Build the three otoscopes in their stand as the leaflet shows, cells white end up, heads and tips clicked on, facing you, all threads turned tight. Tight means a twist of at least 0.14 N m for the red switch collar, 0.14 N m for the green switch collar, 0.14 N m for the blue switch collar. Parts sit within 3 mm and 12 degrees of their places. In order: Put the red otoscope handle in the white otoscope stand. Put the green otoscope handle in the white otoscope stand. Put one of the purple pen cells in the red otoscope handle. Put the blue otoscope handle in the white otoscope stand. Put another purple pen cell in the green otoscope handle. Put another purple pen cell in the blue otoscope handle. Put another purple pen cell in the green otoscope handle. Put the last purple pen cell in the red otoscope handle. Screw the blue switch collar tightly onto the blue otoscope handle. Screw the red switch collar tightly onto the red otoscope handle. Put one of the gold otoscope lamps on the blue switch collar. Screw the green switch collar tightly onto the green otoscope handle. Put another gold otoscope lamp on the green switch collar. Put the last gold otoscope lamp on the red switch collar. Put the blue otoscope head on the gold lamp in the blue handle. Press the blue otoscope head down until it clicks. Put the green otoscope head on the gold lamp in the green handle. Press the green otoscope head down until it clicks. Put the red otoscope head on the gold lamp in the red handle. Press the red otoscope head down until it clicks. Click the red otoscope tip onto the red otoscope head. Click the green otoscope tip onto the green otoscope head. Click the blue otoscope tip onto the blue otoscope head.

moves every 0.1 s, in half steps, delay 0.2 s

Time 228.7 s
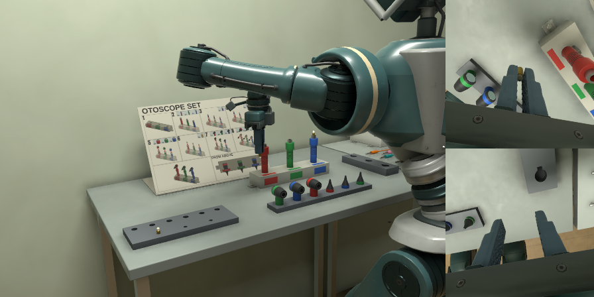C514 R623574571500600500590500544040e697528572 L523577547500600499544501590008e481509483

L569476581e559484581
L567476580
L566474579
L562480574
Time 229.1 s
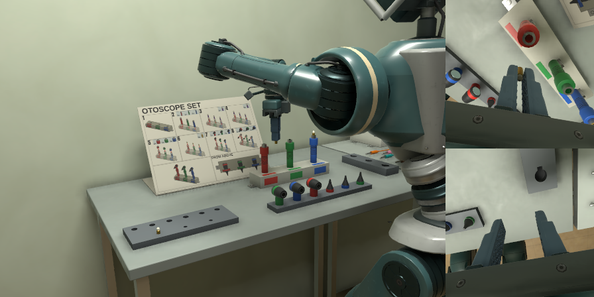C514 R623574571500600500590500544040e697528572 L538572564500600499544501590008e493507502

L543502552
L525520531
L508520513
hold
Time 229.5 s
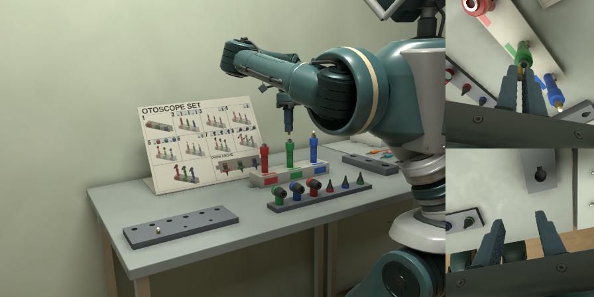C514 R623574571500600500590500544040e697528572 L549570577500600499544501590008e506506515

hold
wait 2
L500502497
L500504497
L500508497
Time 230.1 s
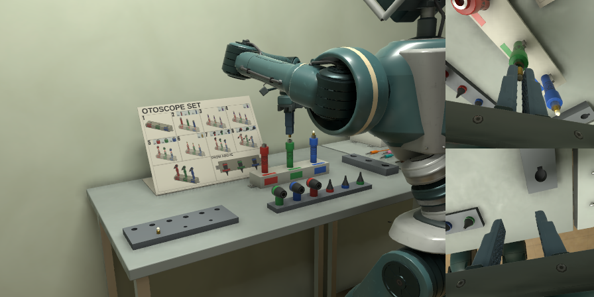C514 R623574571500600500590500544040e697528571 L550572579500600500544500590008e507508516

L500510500
L500510500
L500512500
L500514500
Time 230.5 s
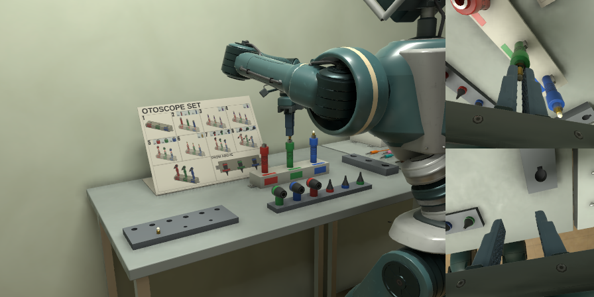C514 R623574571500600500590500544040e697528571 L550573578500600500544500590008e507508516

L500514500
hold
hold
hold
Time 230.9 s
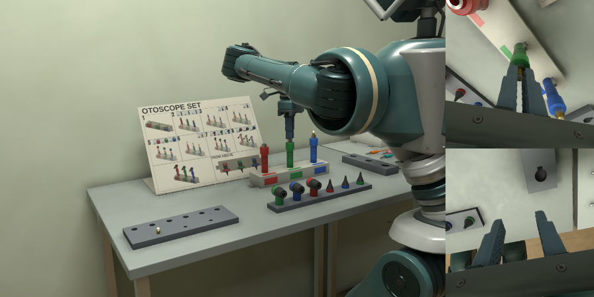C514 R623574571500600500590500544040e697528571 L550576578500600500544500590008e507510517

L500500500500500500518
hold
hold
hold
hold
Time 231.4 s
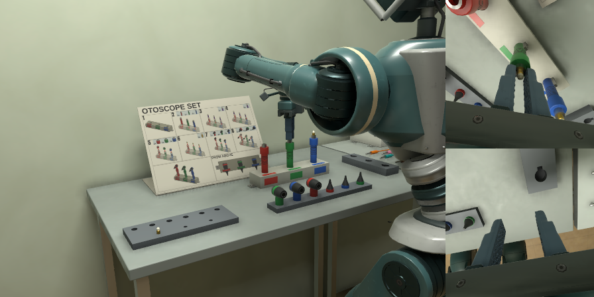C514 R623574571500600500590500544040e697528571 L550576578500600500544500590017e507510517

hold
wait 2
L498476499
L494452495
L473452472
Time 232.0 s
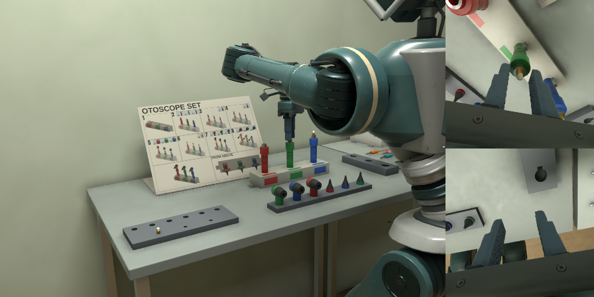C514 R623574571500600500590500544040e697528571 L550576578500600500544500590026e507510517

L449476445
L432498427e431488429
L425514419e430496420
L425520419e435504417
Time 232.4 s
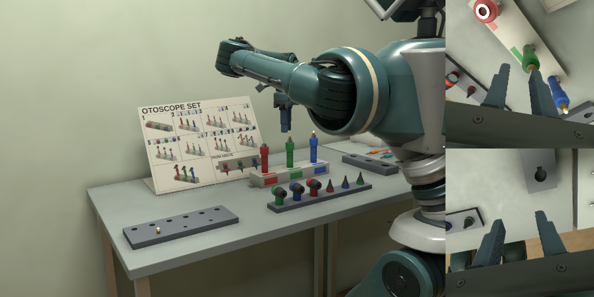C514 R623574571500600500590500544040e697528571 L544568573500600500544500590026e501506510

L425522419
L425522419
L427524421
L425526419
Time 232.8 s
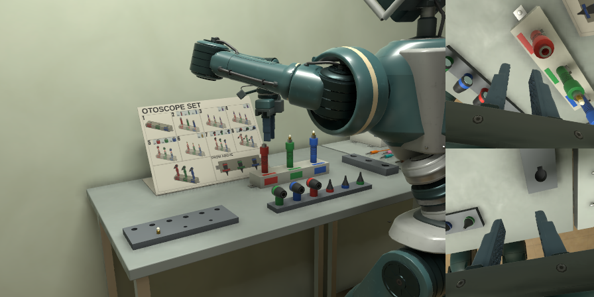C514 R623574571500600500590500544040e697528571 L530571558500600500544500590026e487506493

L427526421
L425526419e475518396
L425524419
L425522419
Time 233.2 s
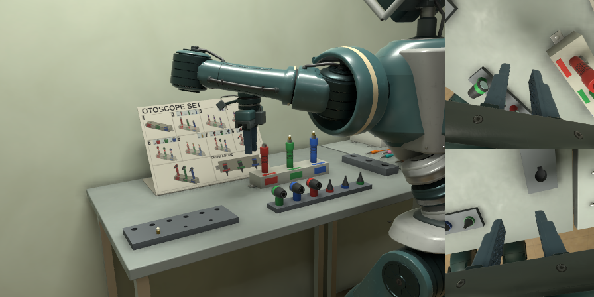C514 R623574571500600500590500544040e697528571 L512577539500600500544500590026e478511472

L427524418
L425526419
L425526419
L425524419
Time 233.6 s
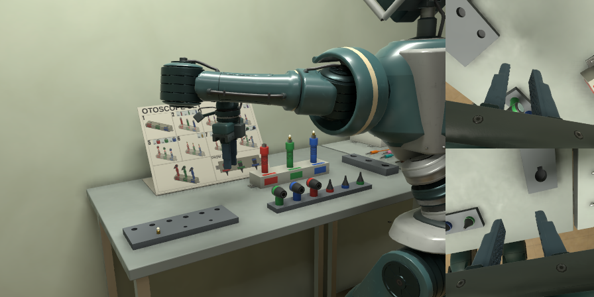C514 R623574571500600500590500544040e697528571 L497582522500600500544500590026e476517450

L425524419
L425524419
L425526419
L424524421
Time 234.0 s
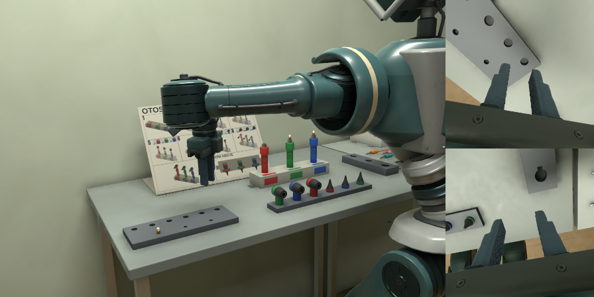C514 R623574571500600500590500544040e697528571 L483586507500600500544500590026e479523430

L426524422e532524447
L429526422e528524456
L432526427e523518465
L446528442e516504475
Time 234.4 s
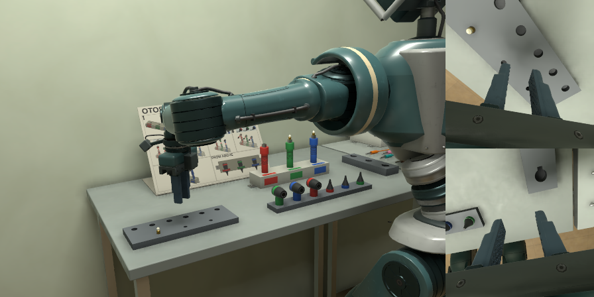C514 R623574571500600500590500544040e697528571 L465592489500600500544500590026e486528416

L464526461
L482516481
hold
hold
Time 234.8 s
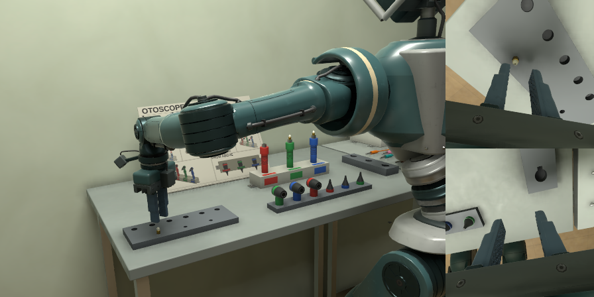C514 R623574571500600500590500544040e697528571 L454597477500600500544500590026e489530411

L502500501
hold
hold
L500516500
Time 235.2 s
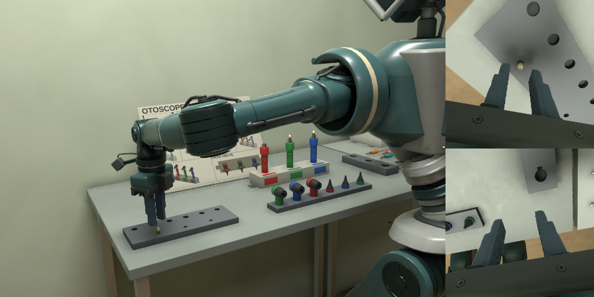C514 R623574571500600500590500544040e697528571 L452599476500600500544500590026e489530411

L500530503
L500536503
L500530500
L500518497
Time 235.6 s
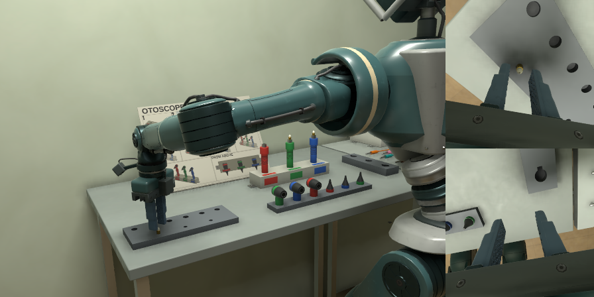C514 R623574571500600500590500544040e697528572 L452603476500600500544500590026e489530412

L500506500
hold
L500500500500500500482
hold
hold
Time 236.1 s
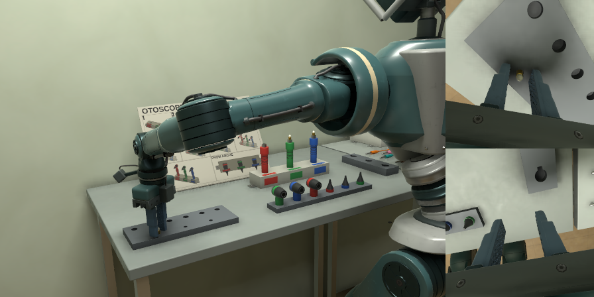C514 R623574571500600500590500544040e697528572 L452606476500600500544500590026e488529413

hold
hold
hold
L500500500500500500497
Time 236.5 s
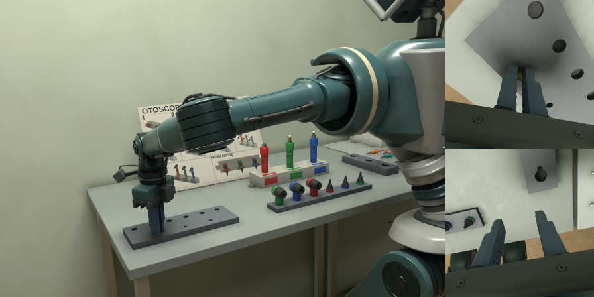C514 R623574571500600500590500544040e697528572 L452606476500600500544500590008e488529413

hold
hold
hold
hold
L502474504
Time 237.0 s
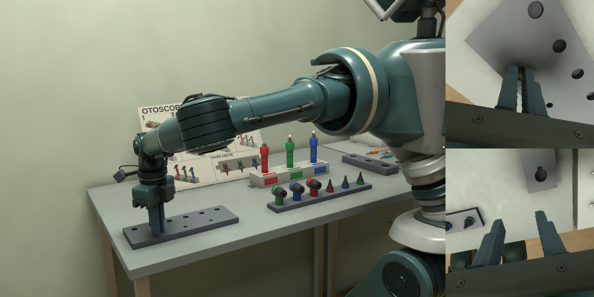C514 R623574571500600500590500544040e697528572 L452606476500600500544500590007e488529413

L509450512
L530444537
L552452564
L565462581
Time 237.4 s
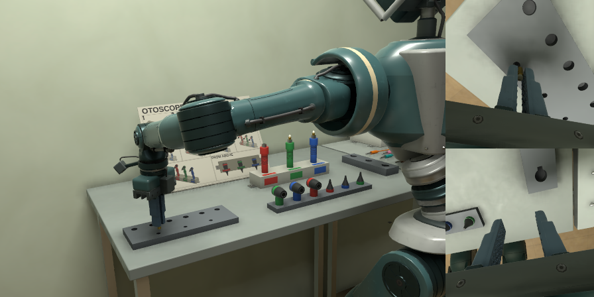C514 R623574571500600500590500544040e697528572 L454599478500600500544500590008e488529412

L568468586
L568472586
L568472586
L568472586e472476574
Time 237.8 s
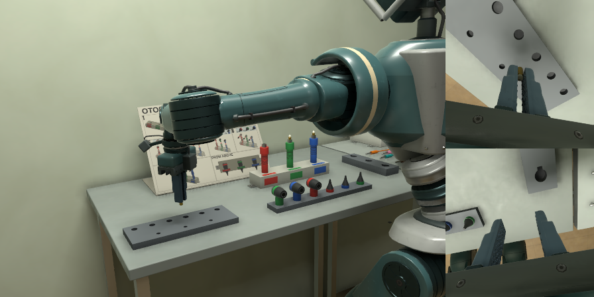C514 R623574571500600500590500544040e697528572 L467591494500600500544500590008e484527419

L568472586e475468581
L568472586e479464589
L570472587e484466592
L568472586e491466596
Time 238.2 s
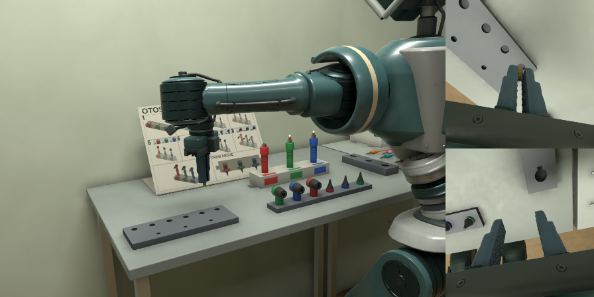C514 R623574571500600500590500544040e697528571 L480586510500600499544501590008e478521435

L568470586
L567470587
L568472586
L568472586
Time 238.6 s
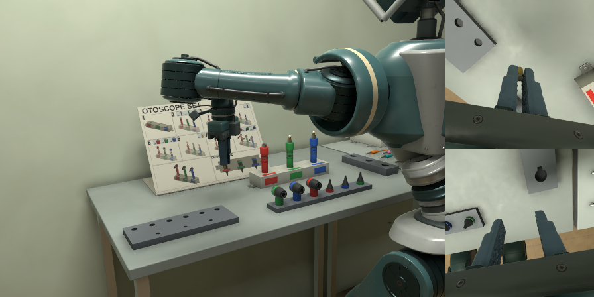C514 R623574571500600500590500544040e697528572 L495580528500600499544501590008e476514456

L568472586
L568472586
L568472586e541476593
L568472583
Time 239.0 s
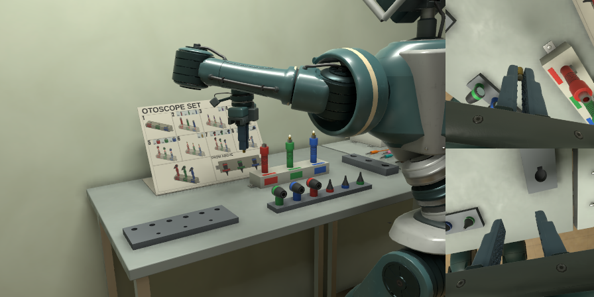C514 R623574571500600500590500544040e697528572 L512574548500600499544501590008e480509477

L561478578
L547500557
L525518534
L508518513
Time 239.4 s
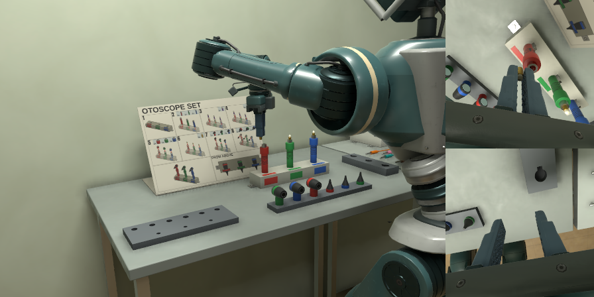C514 R623574571500600500590500544040e697528572 L526569565500600499544501590008e489505497

L502508504
hold
hold
hold
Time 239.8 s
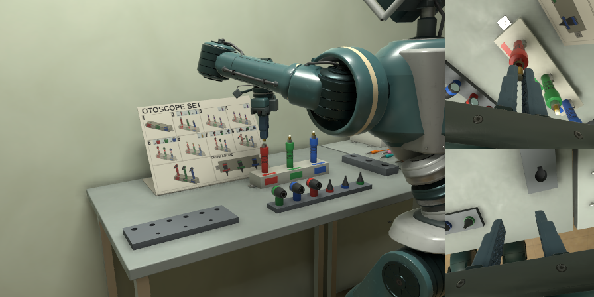C514 R623574571500600500590500544040e697528572 L528572568500600500544500590008e492507501

L497502498
L497506498
L497508498
L497510500
L500512500
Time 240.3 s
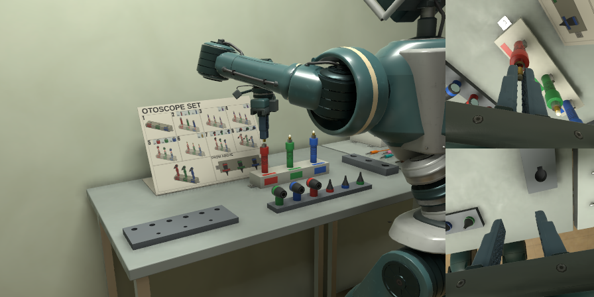C514 R623574571500600500590500544040e697528571 L527572567500600500544500590008e492507501

L500512500
L500514500
L500514500
hold
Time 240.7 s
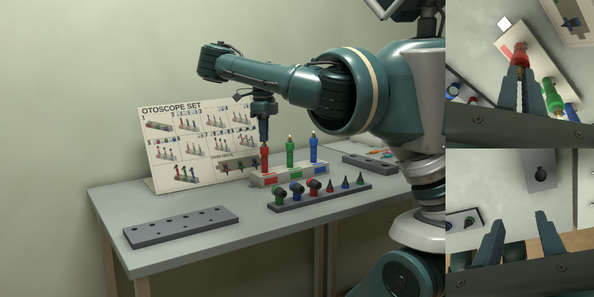C514 R623574571500600500590500544040e697528571 L527575567500600500544500590008e492508501

L500502500
hold
hold
L500500500500500500518
hold
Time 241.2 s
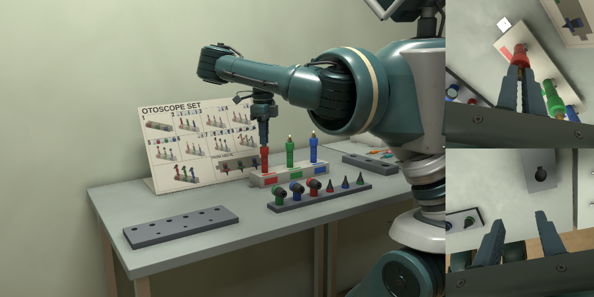C514 R623574571500600500590500544040e697528571 L527576567500600500544500590008e492509501

hold
hold
hold
hold
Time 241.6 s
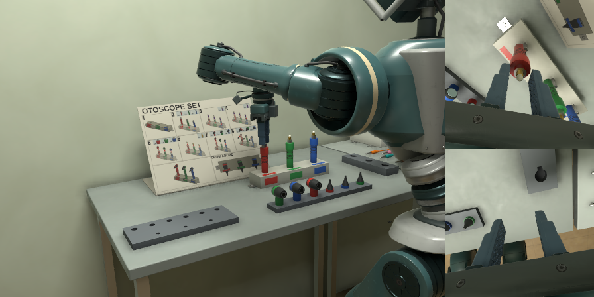C514 R623574571500600500590500544040e697528571 L527576567500600500544500590026e492509501

L500476500
L502454497500502500520
L511454476501510498500
L521478448500520500500e482482467
L528506426500530500500e477490460
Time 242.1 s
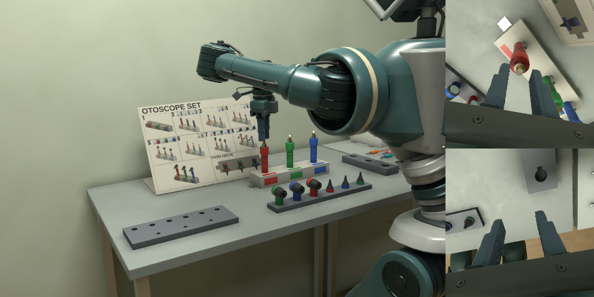C514 R623574571500600500590500544040e697528571 L527572567500600500544500590031e492507501

L532530414500534500500
L535544409500536500500
L538548406500536500500
L538548406497536500500
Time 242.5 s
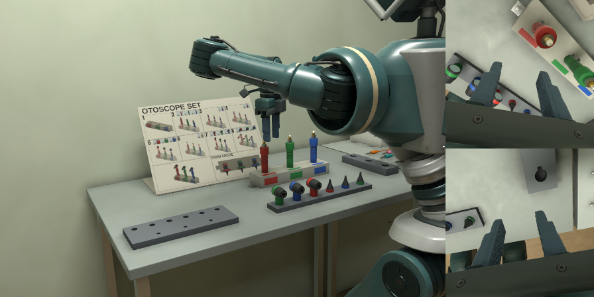C514 R623574571500600500590500544040e697528571 L533572553500600501561500579046e487505493

L536548407497536500500e485516476
L534548411500534500500e488514479
L532546417500530500500
L523540440498522499500
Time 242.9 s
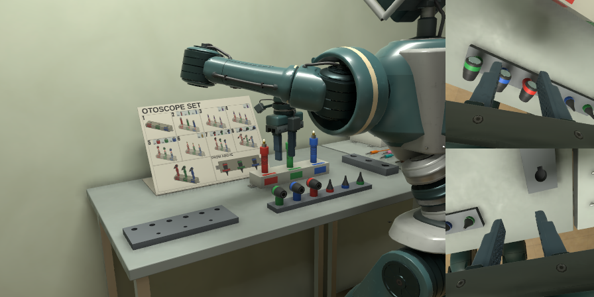C514 R623574571500600500590500544040e697528571 L539580536500600500577500563046e483509486

L513530465498516499500
L505516486500510500500
hold
L500502500
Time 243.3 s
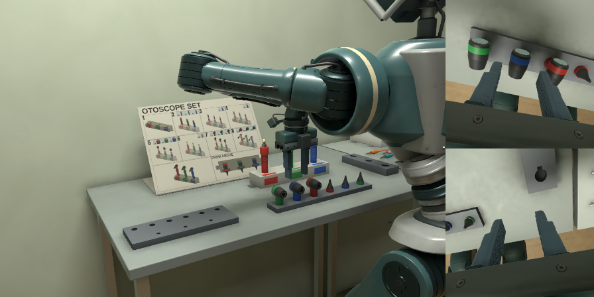C514 R623574571500600500590500544040e697528571 L545590520500600500589500546046e481513484

hold
L500504500
L500520500
L500540500500498500500
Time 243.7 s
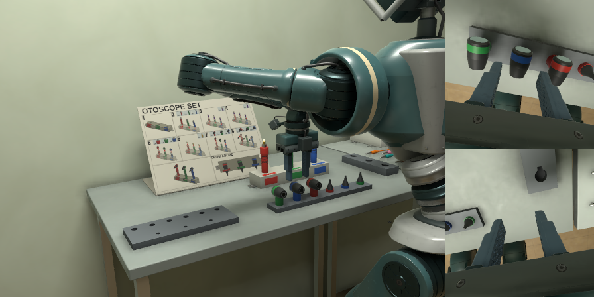C514 R623574571500600500590500544040e697528571 L545591519500600500590500544046e481513484

L500550500
L500546500
L500528500
hold
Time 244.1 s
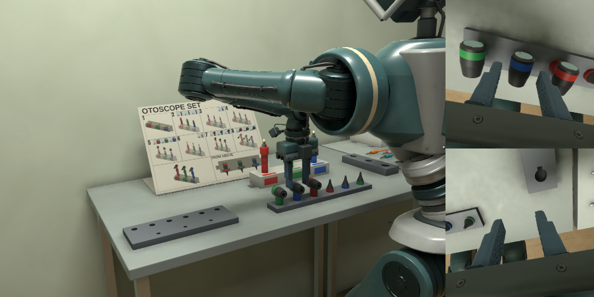C514 R623574571500600500590500544040e697528571 L545598519500600500589500545046e482518486

hold
L500498500500500500460
L500500500500500500460
L500500500500500500460
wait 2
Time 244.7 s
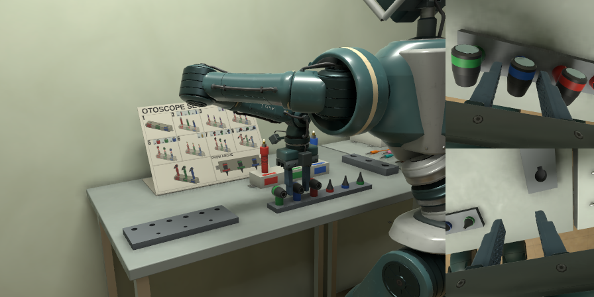C514 R623574571500600500590500544040e697528571 L545601519500600500589500545046e482520487

hold
L500500500500500500461
hold
hold
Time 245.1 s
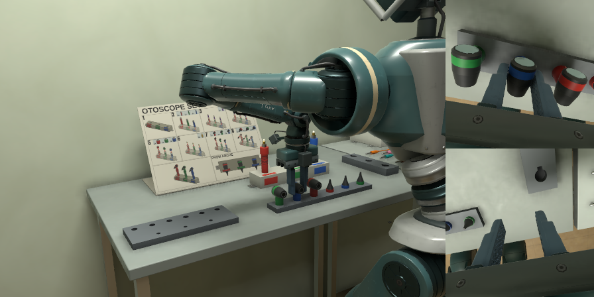C514 R623574571500600500590500544040e697528571 L545601519500600500589500545030e482520487

hold
L500474500
L500446503e502462494
L506424515
L515420534
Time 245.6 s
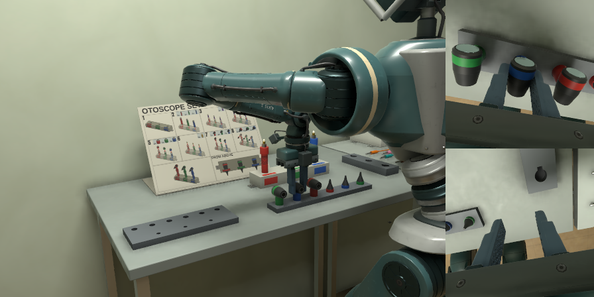C514 R623574571500600500590500544040e697528571 L545600519500600500589500545027e482519486

L523430560
L531442583
L537452597
L539458599
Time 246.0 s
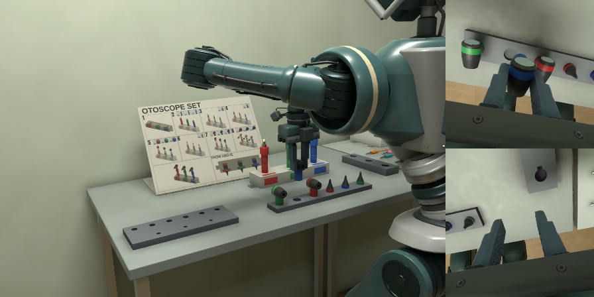C514 R623574571500600500590500544040e697528571 L548584526500600500589500545027e484509489

L539460599
L539460599
L538460600e561486558
L538458600e567484555
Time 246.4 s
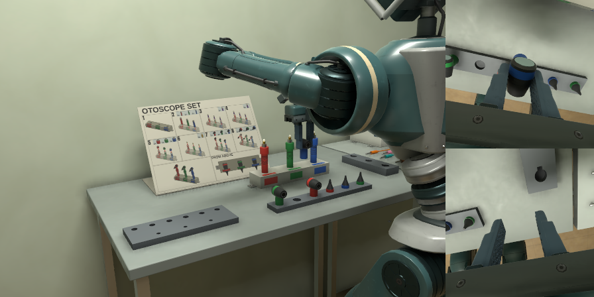C514 R623574571500600500590500544040e697528571 L556575547500600499589500545027e495506504

L536458599
L536460599
L536464599
L535472593
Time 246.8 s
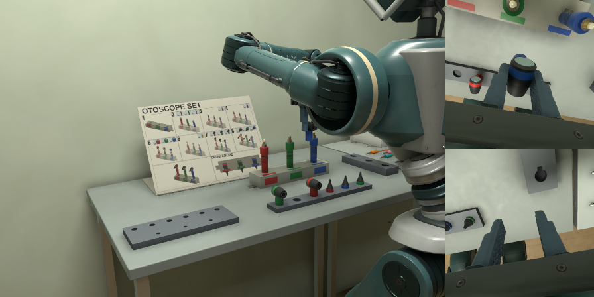C514 R623574571500600500590500544040e697528572 L564566568500600500589500545027e509503516

L526494572
L515516544
L504518521
hold
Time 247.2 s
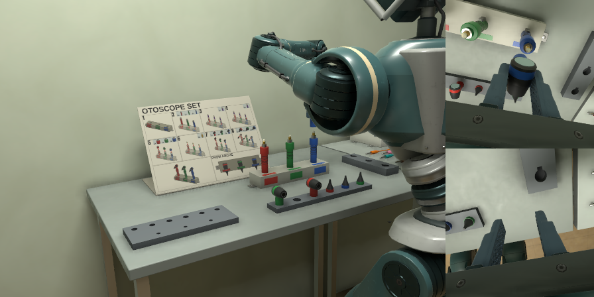C514 R623574571500600500590500544040e697528572 L572561586500600499589500545027e526504526

hold
hold
hold
L500508500
L500518500
